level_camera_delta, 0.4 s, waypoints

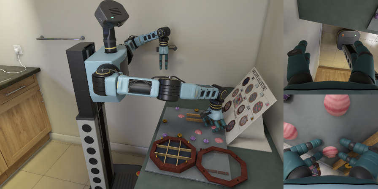R 351 657 875, 0 100 0, -41 0 91, 37, tips 19 -26 111, 19 27 111, -19 26 111, -19 -27 111. L 135 441 1353, 0 100 0, -11 0 -99, 112, tips 19 66 131, 19 -66 131, -19 -66 131, -19 66 131. Base. Camera 662, -2 44 90, 100 4 0

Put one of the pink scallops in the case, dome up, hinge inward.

R500505500500500500501t500500500i500501500m500500500r500500500 L499500500500500500499t500500500i500500501r500500500 B500500500
